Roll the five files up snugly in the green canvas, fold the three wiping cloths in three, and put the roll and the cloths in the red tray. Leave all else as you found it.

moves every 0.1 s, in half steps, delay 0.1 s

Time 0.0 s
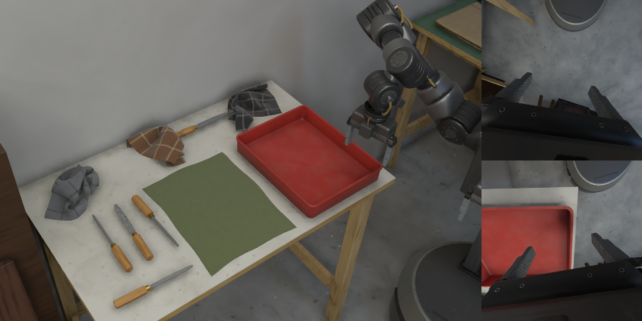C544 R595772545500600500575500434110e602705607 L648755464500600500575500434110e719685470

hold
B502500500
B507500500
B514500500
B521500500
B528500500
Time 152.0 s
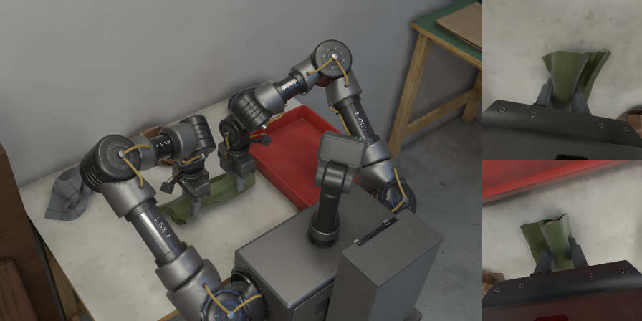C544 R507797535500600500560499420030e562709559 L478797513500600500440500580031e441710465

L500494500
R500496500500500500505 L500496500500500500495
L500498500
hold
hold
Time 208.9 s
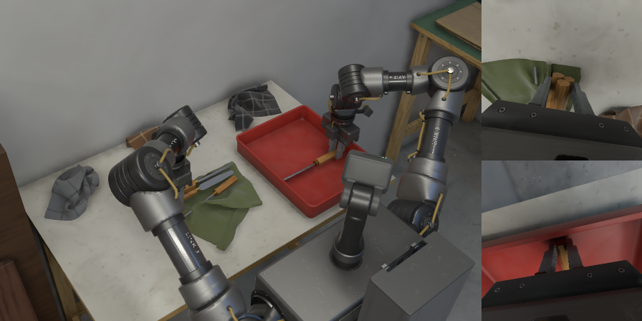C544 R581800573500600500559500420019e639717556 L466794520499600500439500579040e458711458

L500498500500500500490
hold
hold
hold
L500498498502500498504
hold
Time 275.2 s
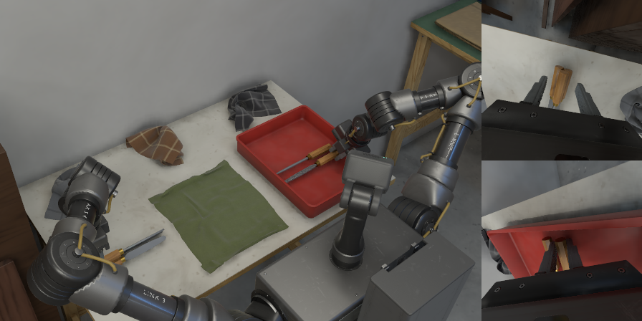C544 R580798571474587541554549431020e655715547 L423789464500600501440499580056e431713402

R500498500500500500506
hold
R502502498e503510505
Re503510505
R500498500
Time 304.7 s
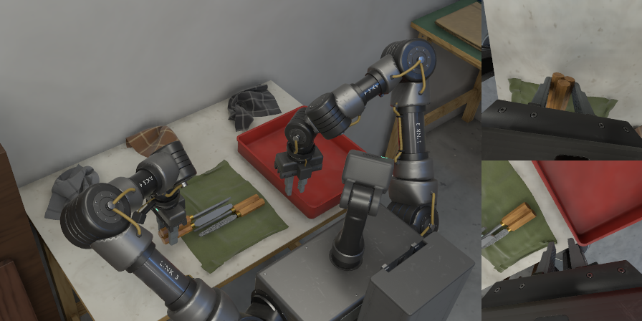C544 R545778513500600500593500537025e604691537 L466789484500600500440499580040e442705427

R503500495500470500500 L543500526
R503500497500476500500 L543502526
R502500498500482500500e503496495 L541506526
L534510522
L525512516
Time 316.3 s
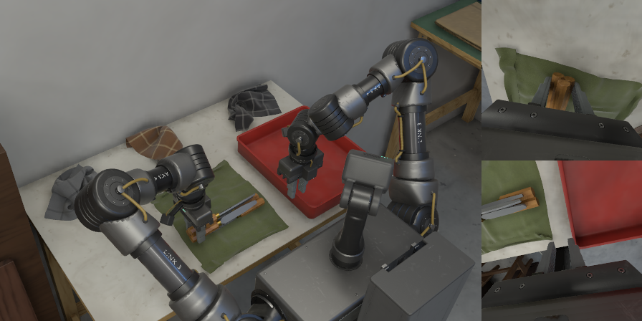C544 R546778512500600500580500560025e605690537 L481799493505600504440500580040e444710440

L502500500500500500514
hold
L500500500500500500487
hold
hold
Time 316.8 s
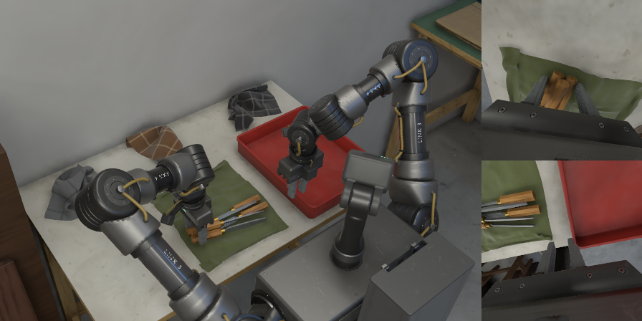C544 R546778512500600500580500560025e605690537 L482799493505600504440500580054e444710440

hold
hold
hold
L500502500500500500506
hold
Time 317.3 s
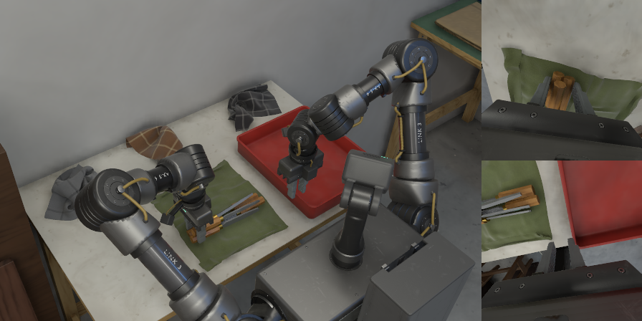C544 R546778512500600500580500560025e605690537 L482798493505600504440500580042e444710440

L500500500
hold
hold
hold
hold
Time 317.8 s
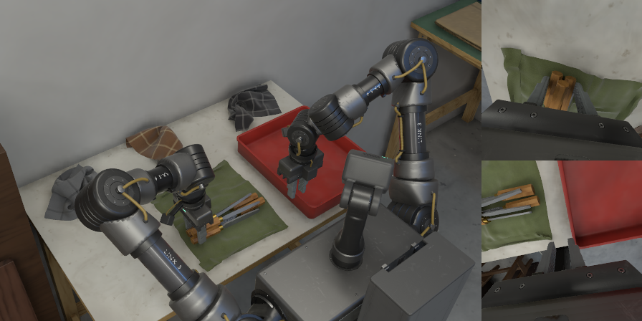C544 R546778512500600500580500560025e605690537 L482799493505600504440500580048e444710440

hold
hold
hold
hold
hold
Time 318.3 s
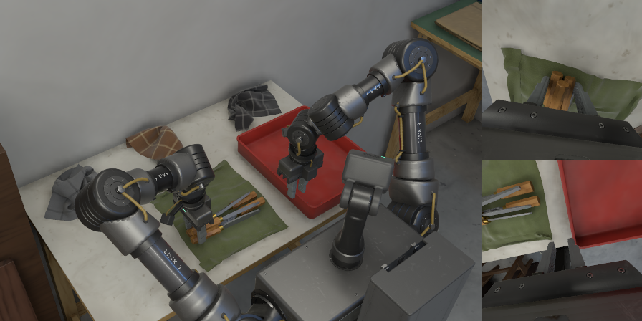C544 R546778512500600500580500560025e605690537 L482799493505600504440500580048e444710440

hold
hold
hold
hold
hold
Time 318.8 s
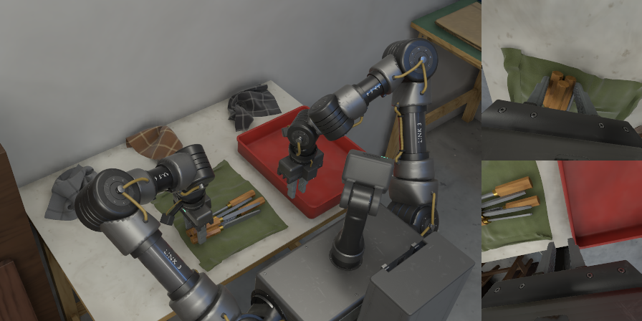C544 R546778512500600500580500560025e605690537 L482799493505600504440500580048e444710440

hold
R496500501500506500503
R491500502500514500510
R487500503500524500500
R483502504500532500512
R480504506500536500500
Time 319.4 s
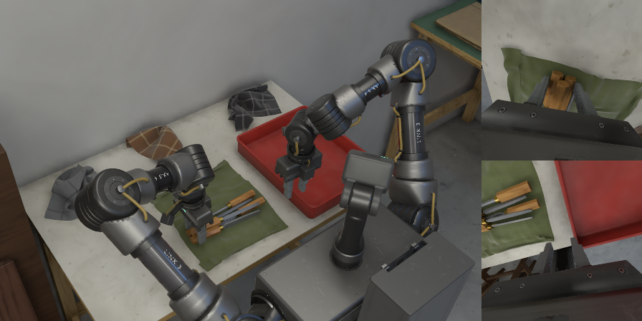C544 R544778513500600500585500552035e603690537 L482799493505600504440500580048e444710440

R478504507500538500507
R478504507500538500500
R476506505500540500507
R476506505500540500500e478504497
R474506506500538500506e478502497
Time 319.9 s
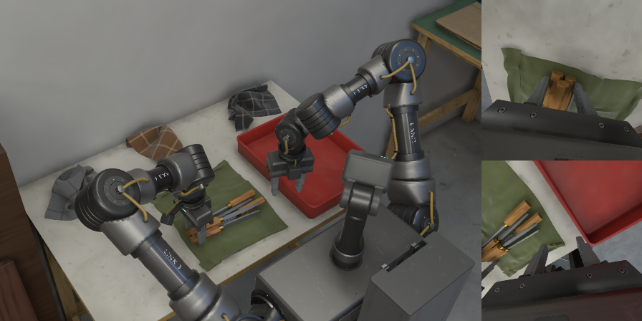C544 R539779514500600500598500521056e598692537 L482799493505600504440500580048e444710440

R474506508500538500500e478504497
R474506506500540500507e475506501
R474506506500540500500e475508501
R472506506500538500506e473506500
R470508508500538500500
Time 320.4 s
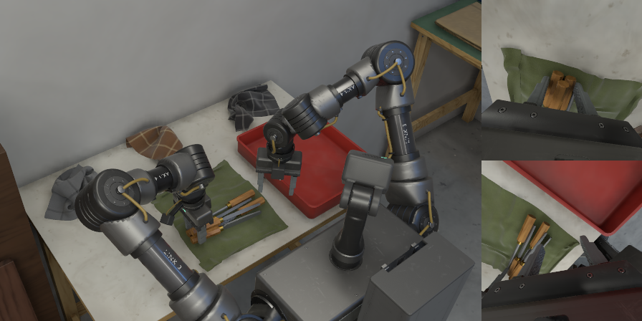C544 R532781516500600500599500486069e591693537 L482799493505600504440500580048e444710440

R468508507500538500507
R468510507500538500500
R470510508500538500504
R470512508500540502500
R470514506500540502500
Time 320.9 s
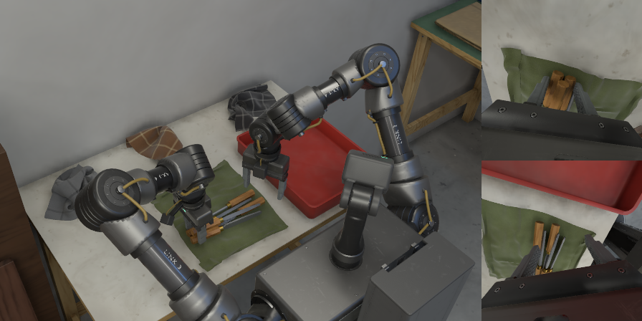C544 R524783518501600500589499454086e584696537 L482799493505600504440500580048e444710440

R470516506502540500500
R472520504500538500500e470512497
R477530503500536500500
R483538502500532500505
R489542502500522500500
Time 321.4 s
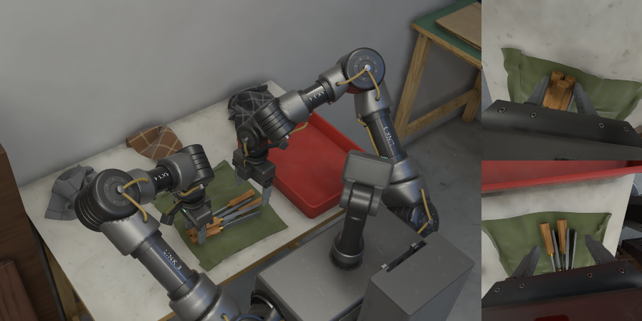C544 R517788519500600500568500427086e576700538 L481798493505600504440500580048e444710440

R496540501
R500536500
R500530500500500500497
R500522500
R500514500
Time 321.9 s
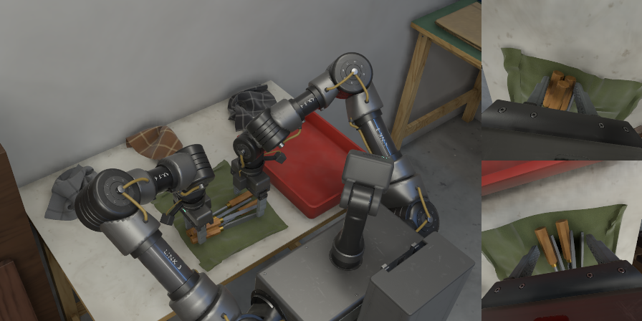C544 R516798519500600500560500420091e571706541 L482799493505600504440500580048e444710440

R500508500
R500502500
hold
R500498500500500500496
hold
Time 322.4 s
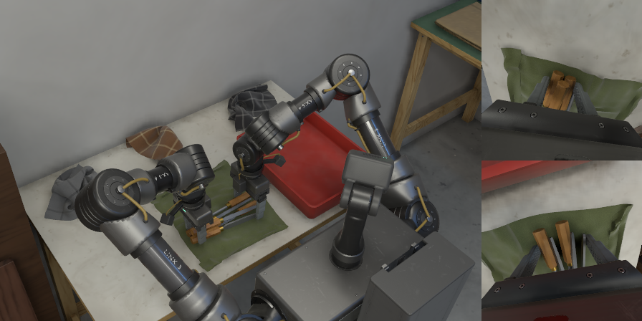C544 R516800519500600500560499420088e570707542 L482799493505600504440500580048e444710440

R500500502500500500496
hold
R500500502502500500496
R498500502
R498500502500500500496
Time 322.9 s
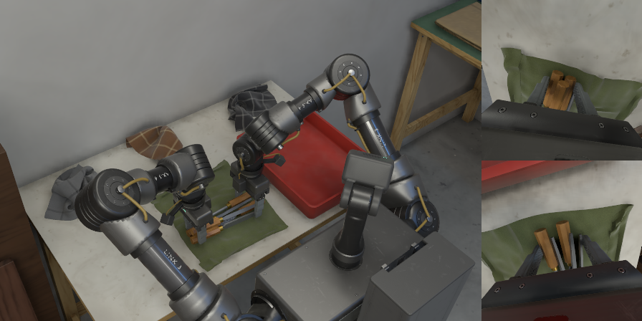C544 R516800520500600500560500420076e570707542 L482799493505600504440500580048e444710440

hold
hold
hold
R500500500500500500496
hold
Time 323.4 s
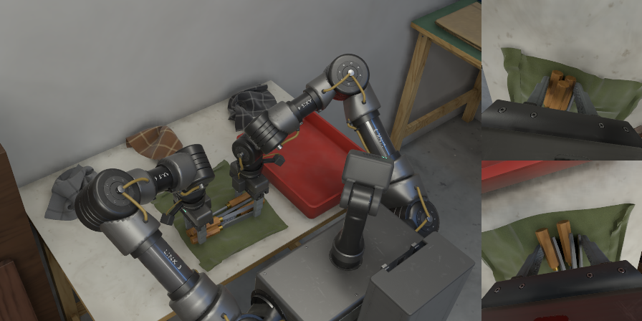C544 R515800520500600500560500420072e570707542 L482799493505600504440500580048e444710440

R500500502500500500497
hold
R500498500500500500496
R500500502
hold
